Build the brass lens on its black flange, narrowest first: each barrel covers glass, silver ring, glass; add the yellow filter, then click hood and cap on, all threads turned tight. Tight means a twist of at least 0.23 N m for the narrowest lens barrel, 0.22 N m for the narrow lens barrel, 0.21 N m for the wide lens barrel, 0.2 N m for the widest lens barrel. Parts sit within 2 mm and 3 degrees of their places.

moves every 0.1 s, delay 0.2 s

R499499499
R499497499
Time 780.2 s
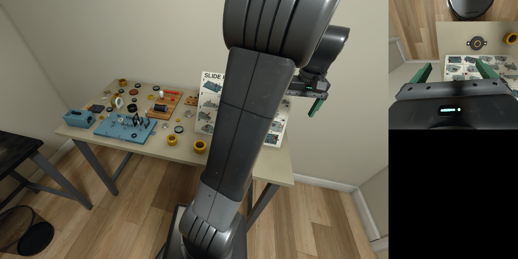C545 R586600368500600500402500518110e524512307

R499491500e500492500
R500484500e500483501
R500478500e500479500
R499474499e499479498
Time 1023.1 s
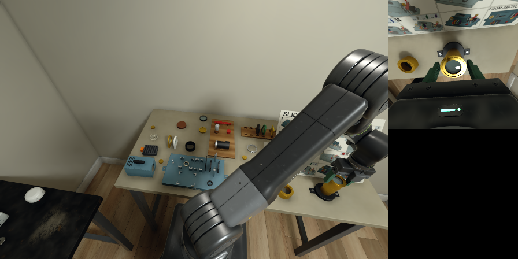C545 R645667338499600500600501494067e580544323

R499499500500448500500
R498499500500448500500
R499499499500448500500
R499499499500447500500
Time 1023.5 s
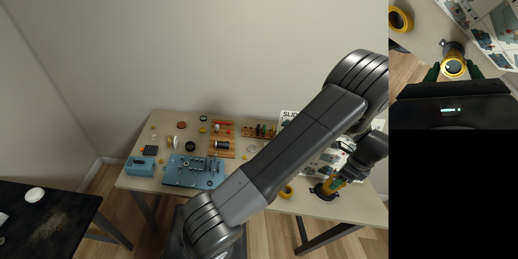C545 R645667338499600499573501568067e580544323

R499499499500447500500
R499499500500448500500
R499499500500448500500
R499499499500448500500
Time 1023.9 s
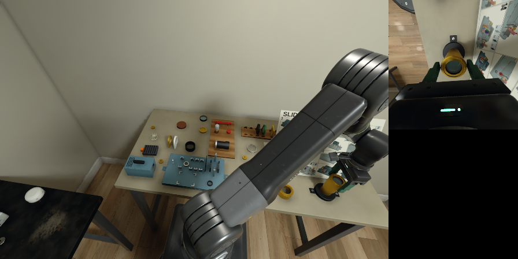C545 R645667338500600499500501600067e580544323

R500499499500448500500
R500499499500449500500
R499500500500454500500
R499499500500462499460
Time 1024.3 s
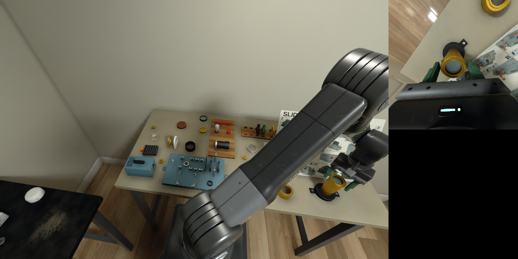C545 R645667338500600499428501570067e580544323

R499499499500478499460
R499499499500495500460
R499500499500514500460
R499500499500529500490
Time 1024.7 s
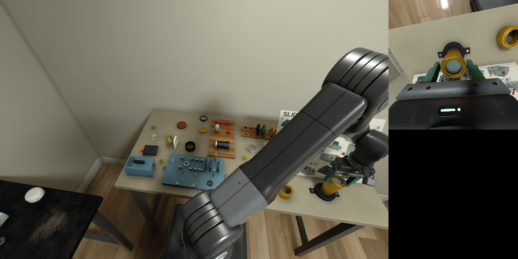C545 R645667338501600499402501521060e579544323

R499500499500540500490
R499500499500546500490
R499500499500548500500
R499499499501549500500
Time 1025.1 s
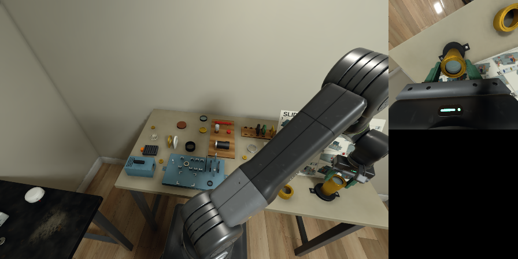C545 R645667338501600499418501557059e580544323

R499499499501549500500
R499499499500549500500
R499499499501549500500
R499499499501549500500
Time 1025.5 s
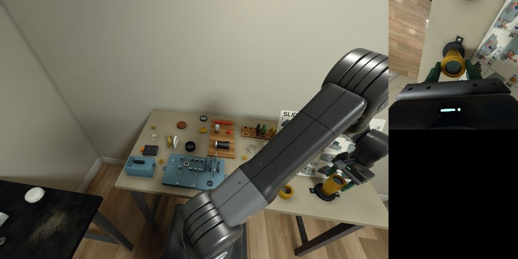C545 R645667338500600498478501598059e580544323

R499499499500545500500
R498500499500537500500
R499500499501525500500
R499500499501514500500
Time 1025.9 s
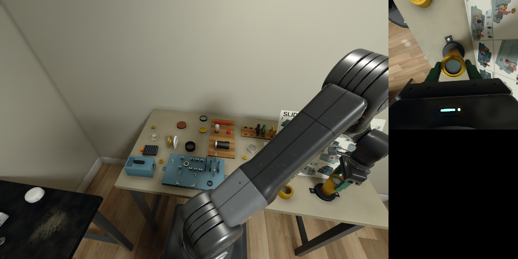C545 R645667338499600499545501589059e580544323

R499499499500509500500
R498499499500507500500
hold
hold
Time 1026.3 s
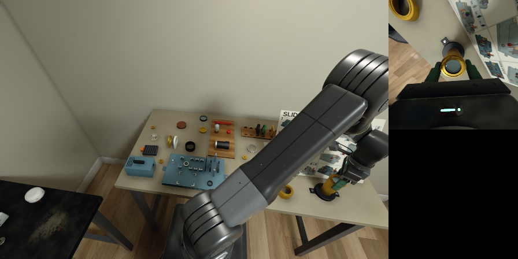C545 R645667338499600499564501577059e580544323

R499499499500504500514
hold
hold
hold
hold
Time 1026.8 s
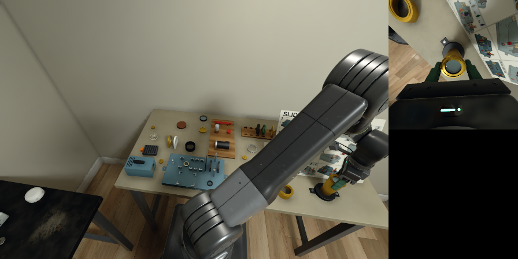C545 R645667338499600500566501575059e580544323

hold
hold
hold
hold
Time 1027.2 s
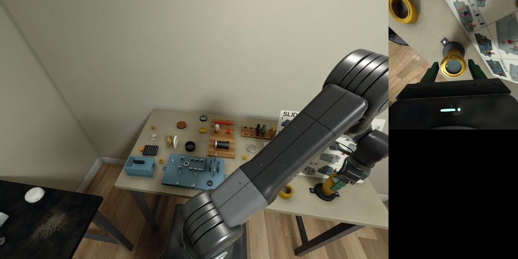C545 R645667338499600500568501573073e580544323

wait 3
R498492500500496500500
R497485500500491500500
R492480502500487499500
R486480505500484500492
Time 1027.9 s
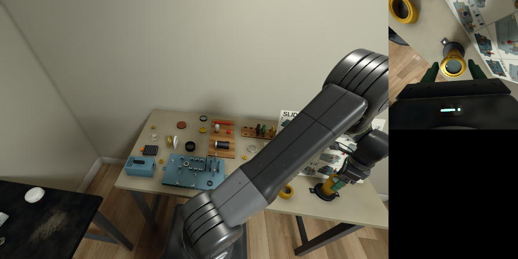C545 R645666338498600500566501575073e579543323

R476485508500482500500
R468492511500482500500
R461497514500482500500
R458501516500482500500
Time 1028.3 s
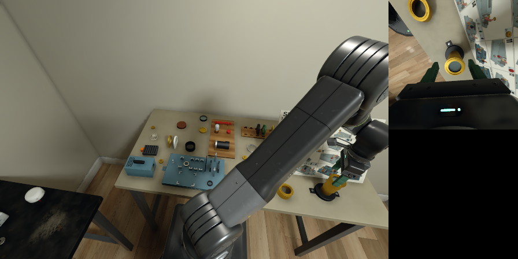C545 R639658341499600499547501588073e573537322

R457502516500483500500
R456503515500483500500
R456503515500482500500
R457502516500482501500
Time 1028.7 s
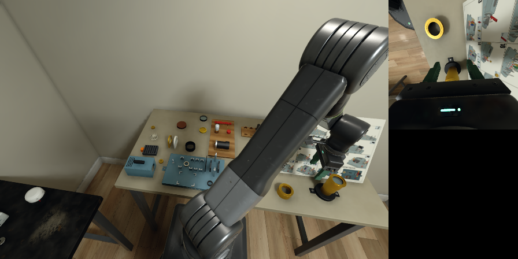C545 R621658348500600499521501598065e562531325

R457502516500482501500
R457502516500482500500
R456502516500482500500
R456503516501482500500
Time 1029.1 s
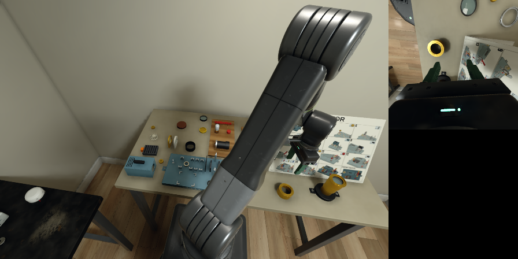C545 R602660355500600499493501600065e552528329

R458504515501483501500
R461505514500483501500
R467510512500482500500
R474517509500482500500
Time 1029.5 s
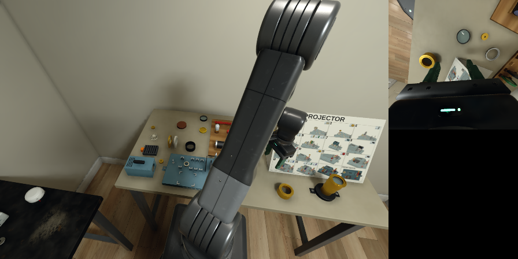C545 R584661362500600499466501594065e542525333

R483524506500482501500
R490528503500483501500
R496524501501486500500
R499517499501490500500
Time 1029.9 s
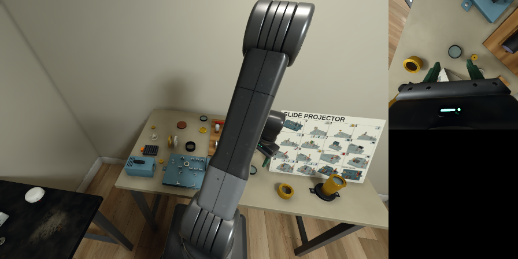C545 R572669367500600498441501581065e539528340

R499508499500495500500
hold
hold
hold
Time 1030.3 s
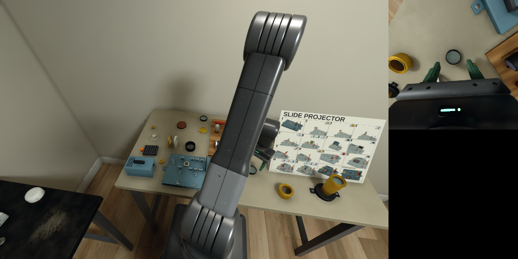C545 R571677367500600499429501571065e541533346

hold
R500500499
hold
R500499499
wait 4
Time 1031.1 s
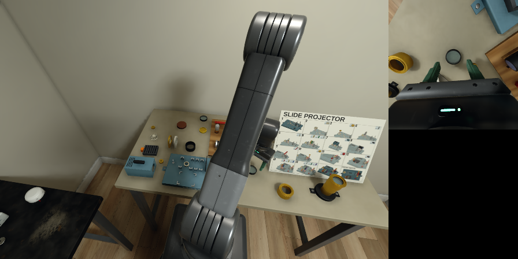C545 R571677367500600499429501571065e541533346

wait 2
R499505498
R499511498
R499518499
R499522499
R499519499
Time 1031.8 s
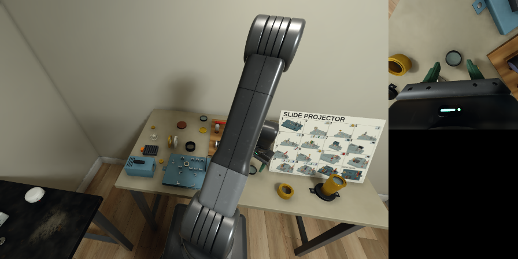C545 R571680367500600499429501571065e542535348

R500513499
R500506499
R499502499
hold
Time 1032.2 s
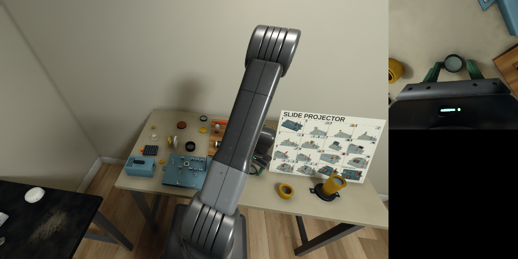C545 R571688367500600498429501571065e545541354

R499499499500500500460
R500499499500500500460
R500499499501500500460
hold
R499499499500500500460
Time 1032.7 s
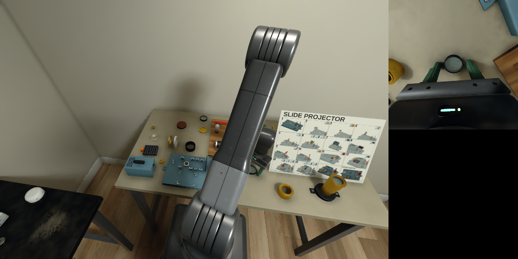C545 R571688367500600499429501571063e546542354

R499499500500500500490
R499499500500500500490
R499499499500500500490
hold
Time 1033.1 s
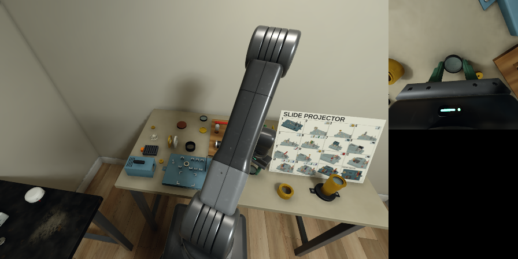C545 R571688367500600499429501571046e546541354

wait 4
R500490499
R500478499
R500464498
R503454498
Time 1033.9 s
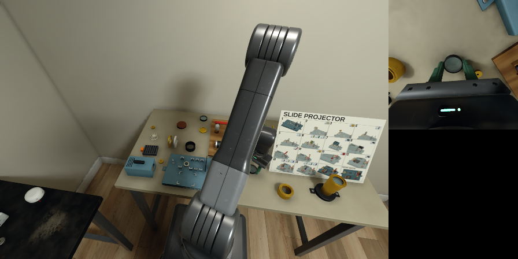C545 R571685367500600499429501571046e545540353

R510455495
R519463492
R532472488
R542479483
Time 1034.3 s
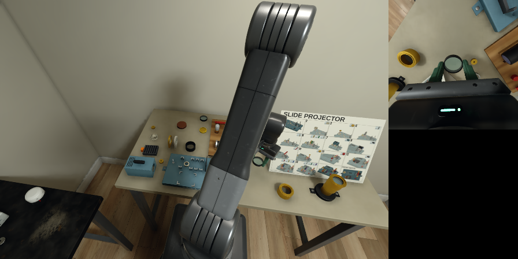C545 R575667366500600499429500571046e540528339

R547483481
R548484481
R548485481
R548485481
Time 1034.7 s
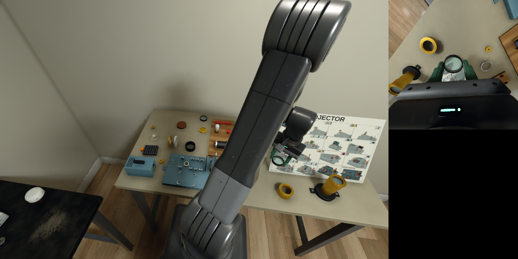C545 R593658358499600499429500571046e545525330

R548485481
R548485481
R548485481
R548485481
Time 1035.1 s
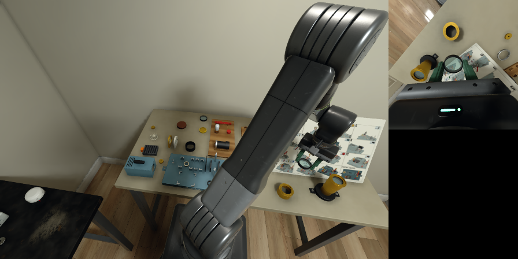C545 R615651350499600499429500571046e555527324

R546487481
R542491483
R533502487
R522512491
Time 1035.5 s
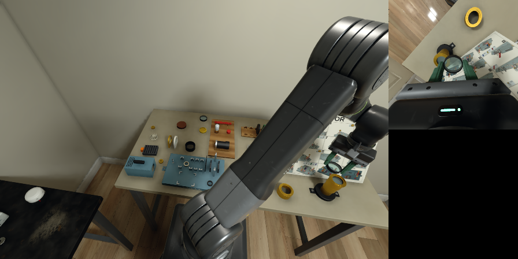C545 R636646342499600499429500571046e565531320

R511518495
R503518498500500499500
R500511499
R499503500500500499500
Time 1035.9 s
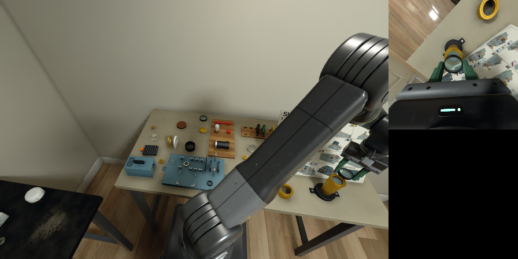C545 R645651338500600499429500571046e573536320

hold
hold
hold
hold
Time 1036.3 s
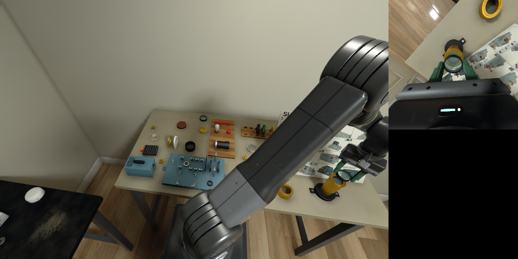C545 R645654338500600499429501571046e574538320

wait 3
R499505499
R499511499
R499514499
R498513500
R498510500
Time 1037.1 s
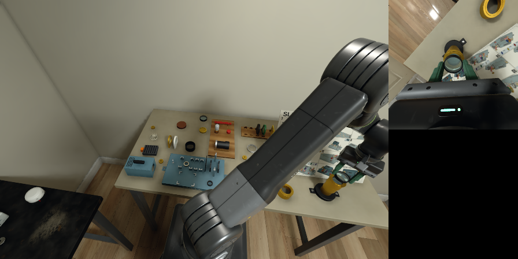C545 R645657338500600499429501571046e575539321

R499506500
R499503499
hold
hold
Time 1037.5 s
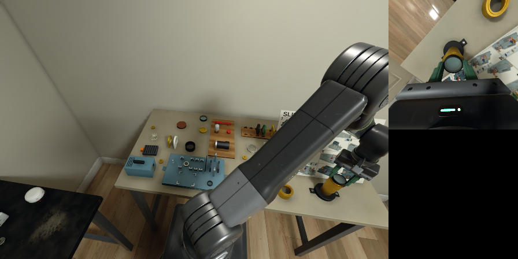C545 R645661338500600499429501571046e577541322

hold
R499500499500500500515
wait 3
R499499500
hold
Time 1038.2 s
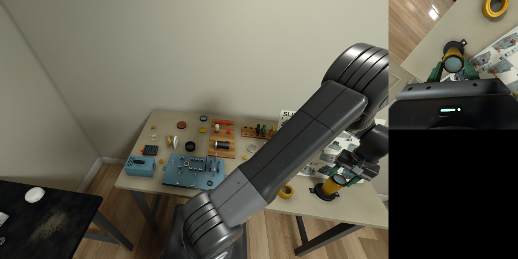C545 R645661338500600499429501571061e577541322

hold
hold
R499490499500501500500
R498480500500503500500
R492475504500505500500
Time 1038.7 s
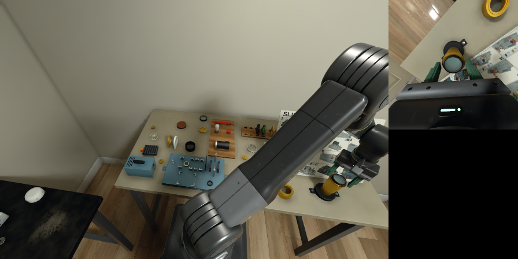C545 R645661338500600499430501571061e577541322

R484475509500507500510
R473480516500509500500
R464486521500510500500
R458491525500510500500
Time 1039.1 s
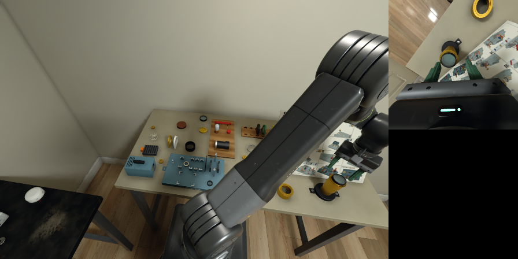C545 R640651341500600499436501577062e571536321

R455494526500510500500
R453496527500511500500
R453496527500511500500
R454497527501511500500
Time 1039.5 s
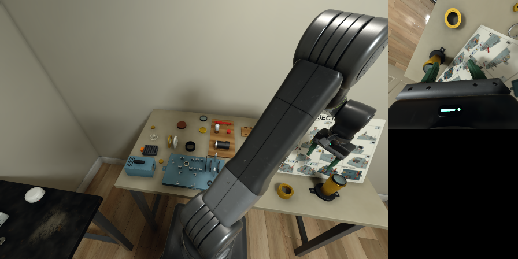C545 R622647353500600499449501586071e559529324

R454498527501512501500
R454500528500512501500
R456502530500511500500
R459506532501511500500
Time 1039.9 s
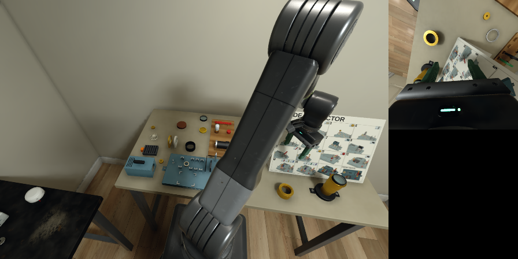C545 R602647365500600499466501594071e547525327

R462511534501511501500
R470518537500511501500
R479525540500511501500
R488531539501511500500
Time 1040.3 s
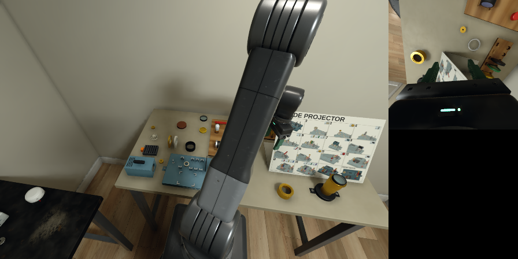C545 R585651381500600499483501598071e539525334

R495535536501511500500
R498536527501510500500
R499534517501508500500
R499528507501505500500
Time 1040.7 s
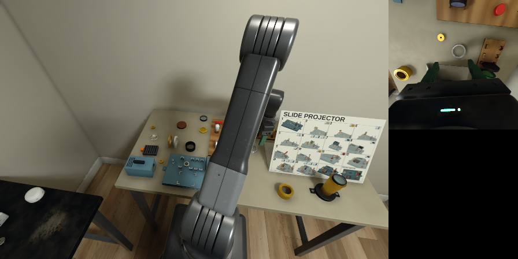C545 R580665397500600498500502600071e540535349

R500521502501503500500
R500511499
R499503499500501500500
R499499499
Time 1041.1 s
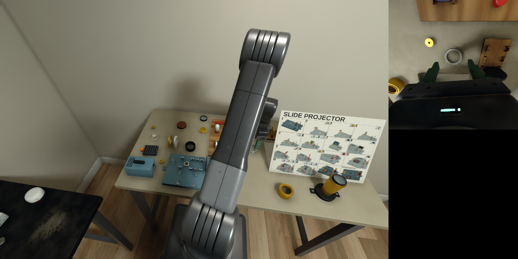C545 R580677400499600499507501600071e543544358

hold
hold
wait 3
R499505499
R499512499
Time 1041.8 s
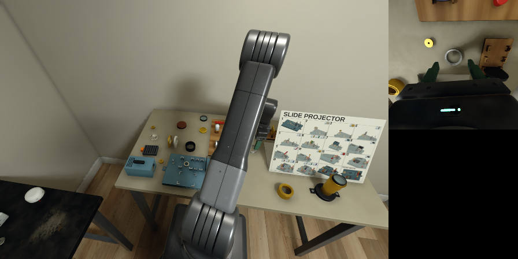C545 R580677400499600499508501600071e543545359

R499519499
R500523499
R500520499
R499513499
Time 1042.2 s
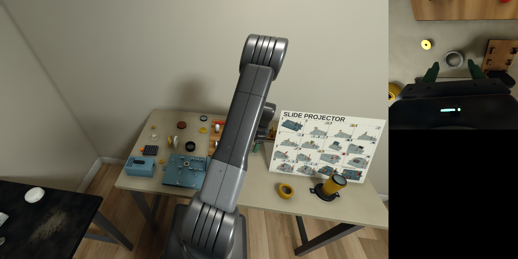C545 R580683400499600499508501600071e544548361

R499506499
hold
hold
R499499499500500500460
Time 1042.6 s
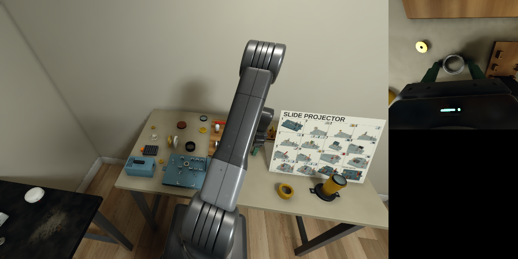C545 R580689400499600499508501600071e546552364

R499499499500500500460
R499499500500500500460
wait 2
R500499499501500500460
R500499499501500500490
R499499499500500500490
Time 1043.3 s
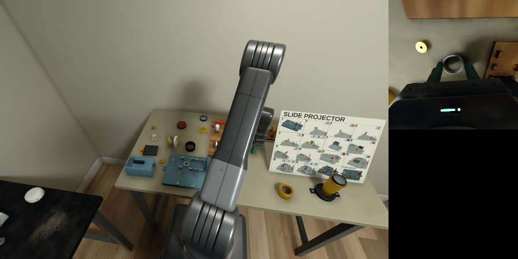C545 R580689400499600499508502600052e546552364

R499500499500500500490
hold
hold
hold
hold
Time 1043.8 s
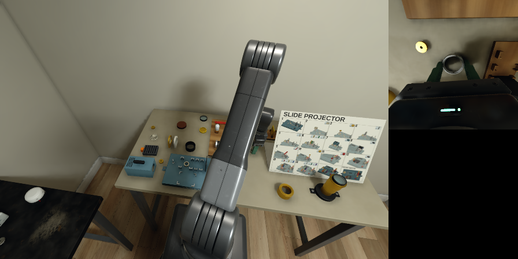C545 R580689400499600499508501600052e546552364

R500490499
R499479499
R499470496
R498464491
R497459481
